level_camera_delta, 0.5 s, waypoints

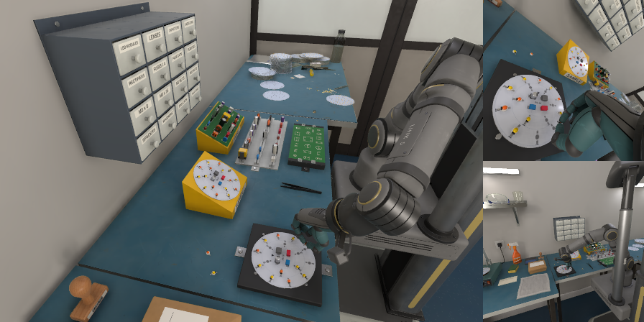R 138 455 349, 1 100 1, -59 0 81, 0, tips 15 28 91, 16 44 92, 6 36 59. Base. Camera 488, 1 58 82, 100 -1 0

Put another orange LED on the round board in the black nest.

R485508493499494501500t500502500i500498499m500500500
